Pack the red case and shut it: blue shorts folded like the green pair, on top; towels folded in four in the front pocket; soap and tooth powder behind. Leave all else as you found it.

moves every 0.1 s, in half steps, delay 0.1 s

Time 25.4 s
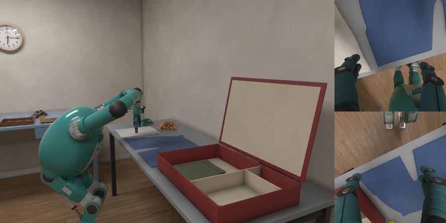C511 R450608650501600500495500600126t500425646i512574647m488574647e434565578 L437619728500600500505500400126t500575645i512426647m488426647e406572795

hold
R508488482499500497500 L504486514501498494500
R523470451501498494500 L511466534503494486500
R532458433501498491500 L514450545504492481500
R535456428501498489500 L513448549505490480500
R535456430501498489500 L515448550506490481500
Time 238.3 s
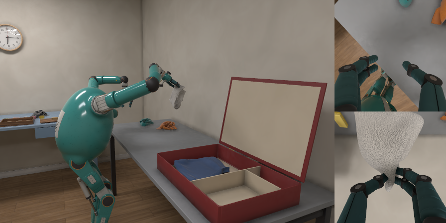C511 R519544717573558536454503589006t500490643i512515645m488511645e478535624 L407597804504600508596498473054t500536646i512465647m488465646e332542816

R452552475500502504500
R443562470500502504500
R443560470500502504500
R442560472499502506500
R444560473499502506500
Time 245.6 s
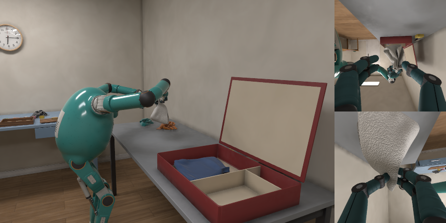C511 R485573709477564573405500470004t500493642i512516646m488512646e474554598 L457591757537530412593496538051t500534646i512467647m488466646e364560822

R499498506500476500500 L528498475476490498500
R500498504498484499500 L519500483485494498500
L506500494
Rt500518490
hold
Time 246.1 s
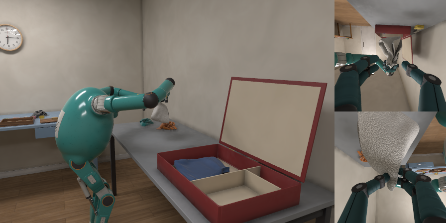C511 R485573710467564569410500457004t500493642i512516646m488512646e477556603 L462591753542517411591500542050t500534646i512467647m488466646e367565822

hold
hold
hold
hold
hold
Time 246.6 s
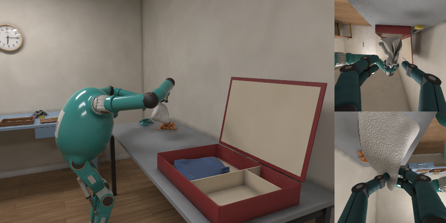C511 R485573710467564569410500457004t500493642i512516646m488512646e477556603 L462591753542517411591500542050t500534646i512467647m488466646e367565822

hold
hold
hold
hold
L512508484
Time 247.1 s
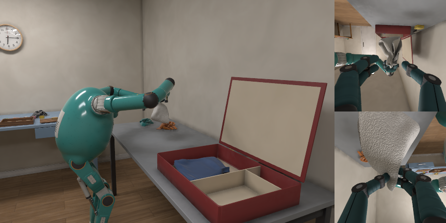C511 R485573710467564569410500457004t500493642i512516646m488512646e477556603 L462591753542517411591500542050t500534646i512467647m488466646e367565822

L522518469t500495499i500504499m500504500
L527522465t500497500i500503500m500503500
L527522465t500493499i500505499m500505499
L527522465t500485497i500511498m500511498
L525522464t500499500i500501500m500501500
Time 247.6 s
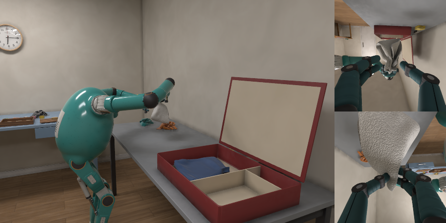C511 R485573710467564569410500457004t500493642i512516646m488512646e477556603 L469596744541517411591500542035t500525644i512474646m488473646e375570820

L527520465t500495499i500505500m500505500
L526520467t500494498i500507499m500506499
L522514466t500494499i500506499m500506499
L520508465t500502501i500500501m500500501
L518504464t500508503i500495502m500496502
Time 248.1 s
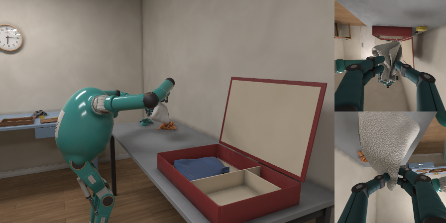C511 R485573710467565569410500457004t500493642i512516646m488512646e477556603 L475600734542517411591500542023t500519643i512480645m488479645e384574817

L518504464t500507502
L517506466
L516506468m500499500
L509502480
hold
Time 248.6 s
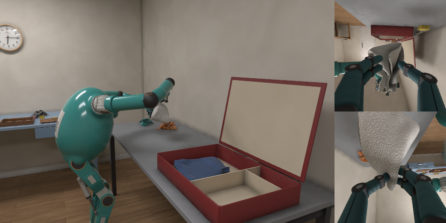C511 R485573710467564569410500457004t500493642i512516646m488512646e477556603 L479601726542517411591500542034t500526645i512476647m488475647e390576813

hold
L500500500
hold
hold
hold
hold
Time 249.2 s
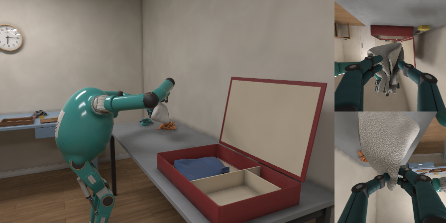C511 R485573710467564569410500457004t500493642i512516646m488512646e477556603 L479601726542517411591500542034t500526645i512476647m488475647e390576813

hold
hold
hold
L503500490t500499500i500501500m500501500
L509500480t500499500
L511502476t500496499i500504499m500504499
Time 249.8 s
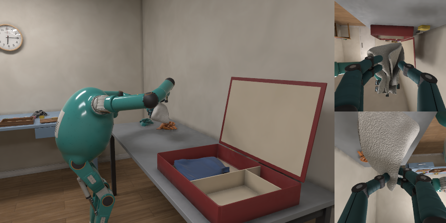C511 R485573710467564569410500457004t500493642i512516646m488512646e477556603 L480601724542517411591500542033t500525645i512476647m488476647e392576812

L513502477t500498500i500502500m500502500
L512502479t500495499i500505499m500504499
L512502479t500499500i500501500m500501500
L511504476t500496499i500504499m500504499
L510502478t500501500i500499500m500499500
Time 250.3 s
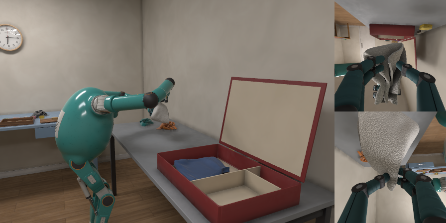C511 R485573710467564569410500457004t500493642i512516646m488512646e477556603 L483602717542517411591500542025t500521645i512480646m488479646e397577809

L507500488t500501501m500500501
Lm500499501
L500500500
Lt500497500i500503500m500503500
Lt500494498i500504499m500505498
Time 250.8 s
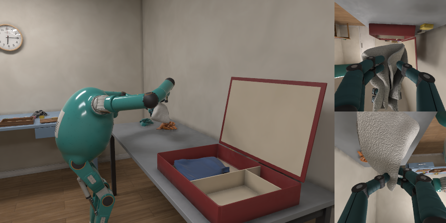C511 R485573710467564569410500457004t500493642i512516646m488512646e477556603 L484602716542517411591500542025t500522646i512480646m488479647e398577808

Lt500497500i500502501m500503500
Lt500493498i500504499m500505499
Lt500487495i500510497m500510497
Lt500500501i500501500m500500501
Lt500495499i500505499m500505499
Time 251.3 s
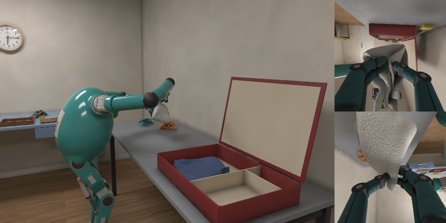C511 R485573710467564569410500457004t500493642i512516646m488512646e477556603 L484602716542517411591500542006t500510642i512488645m488488645e398577808

Lt500489496i500510497m500510497
Lt500481491i500516494m500516494
Lt500482490i500516493m500515493
Lt500482490m500515493
Li500515494m500516493
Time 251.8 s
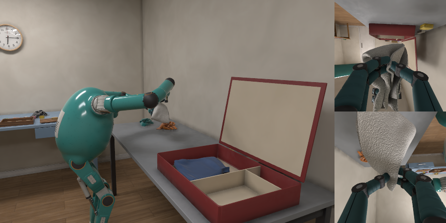C511 R485573710467564569410500457004t500493642i512516646m488512646e477556603 L484602716542517411591500542000t500506642i512492644m488492644e398577808

hold
Lt500482490i500515493
Li500515493
Lt500481489m500516492
hold
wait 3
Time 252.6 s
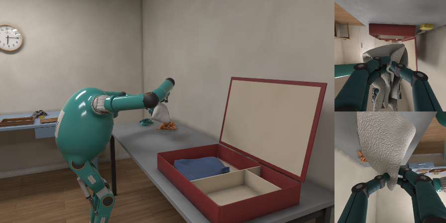C511 R485573710467564569410500457004t500493642i512516646m488512646e477556603 L484602716542517411591500542000t500506642i512493644m488492645e398577808

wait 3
L499500502
R501504498t500513494i500484494m500484493 L494496510502500501500
R502506497500500500500t500511495i500486494m500486494 L489492519
R502508497t500505498i500490496m500491496 L489492524503500502500e484476512
R502508497t500496501i500496498m500499498 L488492525e484474512
R502508497t500483503i500508500m500512500 L489490524502500501500e484478512
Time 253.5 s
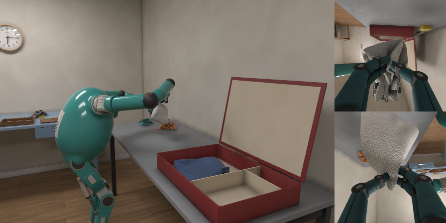C511 R485574709468564569410500457008t500490643i512517647m488513646e476556602 L481600721542519411591500542000t500506642i512493644m488492645e395572811

R500508496t500490503i500502500m500506500 L487492523503500502500e481482512
R502504492502500501500t500484502i500510500m500514501 L487482523505500503500
R505500487t500494500i500504500m500505500 L486474524507500504500
R508500486502500501500t500489500i500511500m500511500 L487472523509500505500
R508500486503500502500t500498500i500503500m500503500e494496487 L488472521509500505500
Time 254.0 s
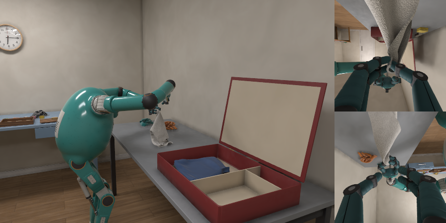C511 R486575707467563570410500457037t500472646i512526647m488526647e475557600 L478595727541525413590500543000t500506642i512493644m488492645e390564814

R508500486503500502500t500491500i500509500m500510500 L487472523510500503500
R507500483503500502500m500507500 L486470524510500503500
R510506478505500503500 L485458522509502505500
R515512469510500503500t500498500 L487450518510502506500
R517512466511500504500 L489446519513500505500
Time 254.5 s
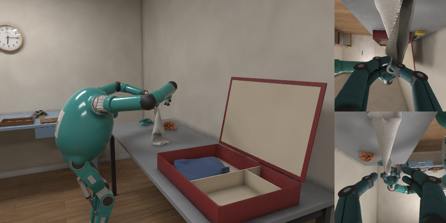C511 R489576701466559573410500457054t500464646i512535647m488535647e473558595 L475586733540535415591500542000t500506642i512493644m488492644e385551815

R515512465510500506500 L489448519513500505500
R515512465509500505500e488524477 L489446519512500507500
R517514466509500505500e490534481 L489446519512500507500
R517514466510500506500e489532480 L487446518512500507500
R514514467510500506500e489530482 L488448516512500507500
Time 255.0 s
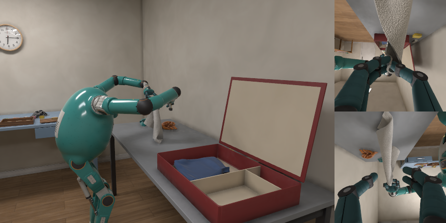C511 R494579692463550579409500458054t500463646i512535647m488535647e469565588 L472572739538547420590500543000t500506642i512493644m488492644e380538813

R512518475511500504500e490530485 L493448512511500504500
R507522483511500504500t500501500i500499500m500499500e493528489 L496448507510500503500
R507526488510500506500e493530492 L496452502509500505500
R507524488510500506500e494534494 L497450501509502505500
R505524487511500504500t500501500e492532493 L499448502509502505500
